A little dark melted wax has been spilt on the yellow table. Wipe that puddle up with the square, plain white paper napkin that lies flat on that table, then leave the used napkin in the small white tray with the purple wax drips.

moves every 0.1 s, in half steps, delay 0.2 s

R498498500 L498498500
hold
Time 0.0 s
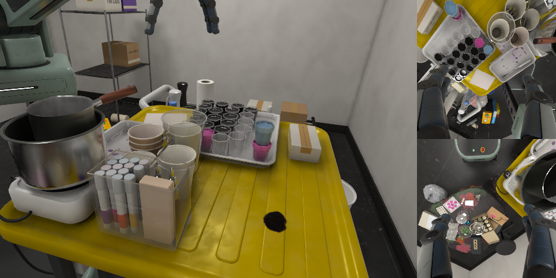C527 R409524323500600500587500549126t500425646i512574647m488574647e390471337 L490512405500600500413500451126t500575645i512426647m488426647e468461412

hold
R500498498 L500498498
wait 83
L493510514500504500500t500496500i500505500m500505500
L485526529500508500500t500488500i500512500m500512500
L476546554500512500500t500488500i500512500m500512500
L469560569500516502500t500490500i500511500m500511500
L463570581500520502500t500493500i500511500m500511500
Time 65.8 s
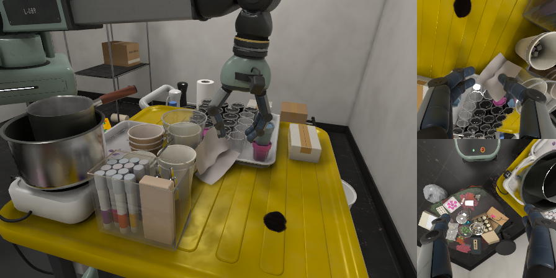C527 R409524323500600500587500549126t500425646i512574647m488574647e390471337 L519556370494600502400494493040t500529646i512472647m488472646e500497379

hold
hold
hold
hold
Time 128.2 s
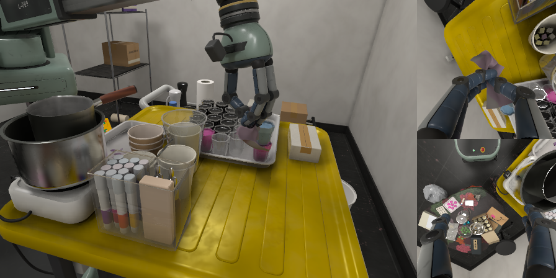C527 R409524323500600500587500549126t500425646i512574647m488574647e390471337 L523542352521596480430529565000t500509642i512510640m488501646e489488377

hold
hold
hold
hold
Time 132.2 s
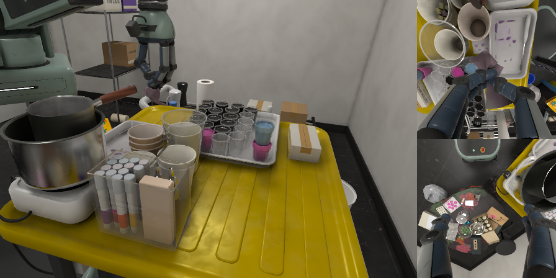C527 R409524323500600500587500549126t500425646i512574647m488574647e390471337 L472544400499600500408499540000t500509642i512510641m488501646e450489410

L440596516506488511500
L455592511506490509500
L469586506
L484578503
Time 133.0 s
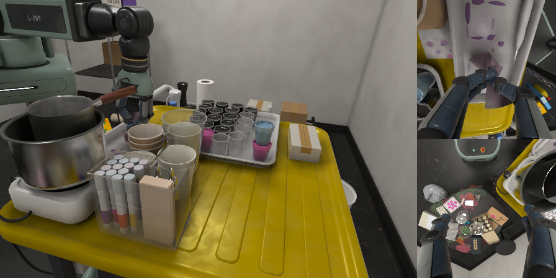C527 R409524323500600500587500549126t500425646i512574647m488574647e390471337 L459574404491599505405490531000t500509642i512510641m488501646e442512412

hold
hold
hold
hold
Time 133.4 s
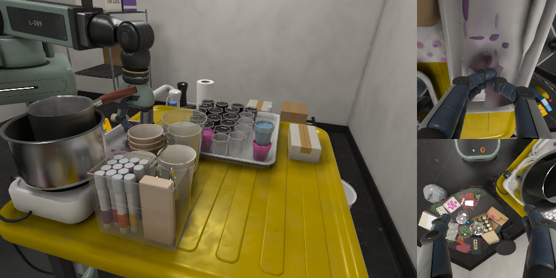C527 R409524323500600500587500549126t500425646i512574647m488574647e390471337 L459578404491599504405490530000t500509642i512510641m488501646e442516412

hold
hold
hold
hold
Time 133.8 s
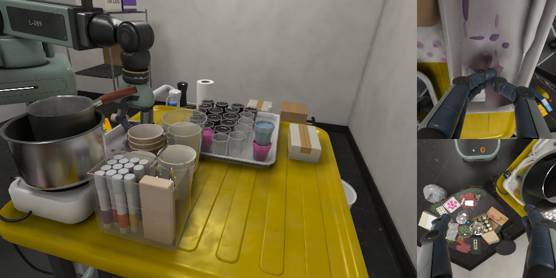C527 R409524323500600500587500549126t500425646i512574647m488574647e390471337 L459578404491599504405490530000t500509642i512510641m488501646e442516412

hold
hold
hold
hold
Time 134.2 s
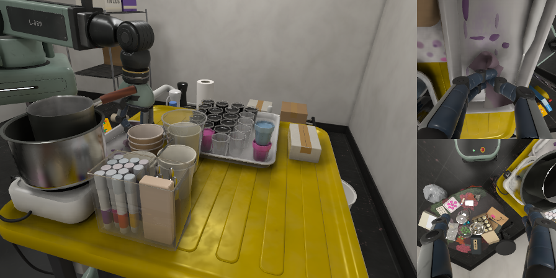C527 R409524323500600500587500549126t500425646i512574647m488574647e390471337 L459578404491599504405490530000t500509642i512510641m488501646e442516412

hold
hold
hold
hold
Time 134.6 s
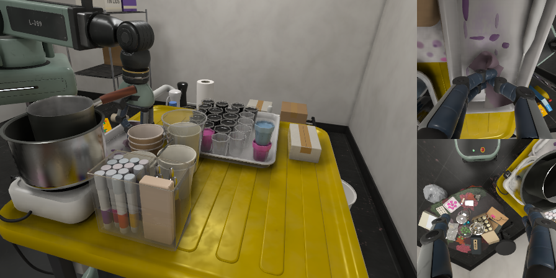C527 R409524323500600500587500549126t500425646i512574647m488574647e390471337 L459578404491599504405490530000t500509642i512510641m488501646e442516412

hold
hold
hold
hold
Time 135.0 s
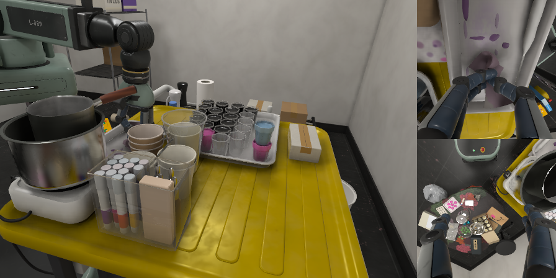C527 R409524323500600500587500549126t500425646i512574647m488574647e390471337 L459578404491599504405490530000t500509642i512510641m488501646e442516412

hold
hold
hold
hold
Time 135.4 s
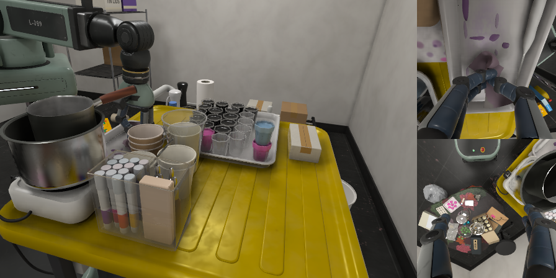C527 R409524323500600500587500549126t500425646i512574647m488574647e390471337 L459578404491599504405490530000t500509642i512510641m488501646e442516412

hold
hold
hold
hold
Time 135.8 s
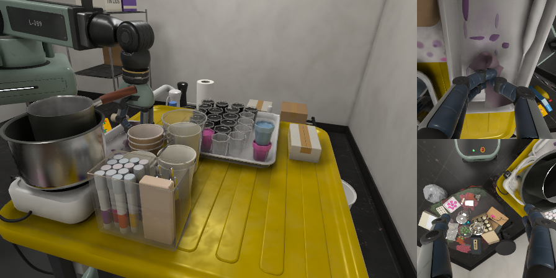C527 R409524323500600500587500549126t500425646i512574647m488574647e390471337 L459578404491599504405490530000t500509642i512510641m488501646e442516412

hold
hold
hold
hold
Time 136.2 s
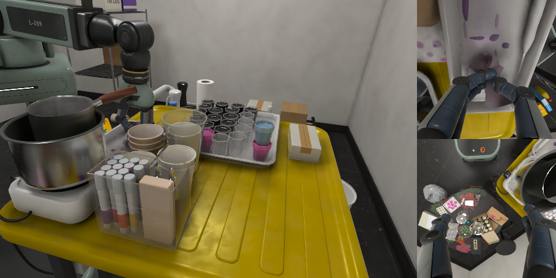C527 R409524323500600500587500549126t500425646i512574647m488574647e390471337 L459578404491599504405490530000t500509642i512510641m488501646e442516412

hold
hold
hold
hold
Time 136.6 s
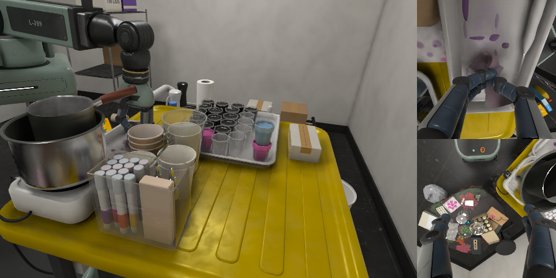C527 R409524323500600500587500549126t500425646i512574647m488574647e390471337 L459578404491599504405490530000t500509642i512510641m488501646e442516412

hold
hold
hold
hold
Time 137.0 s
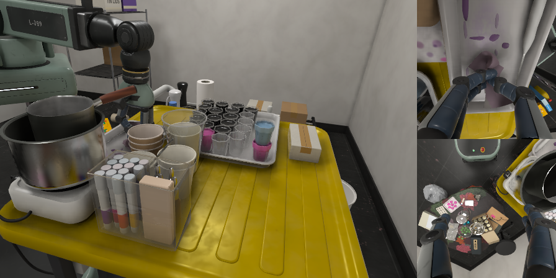C527 R409524323500600500587500549126t500425646i512574647m488574647e390471337 L459578404491599504405490530000t500509642i512510641m488501646e442516412

hold
hold
hold
hold
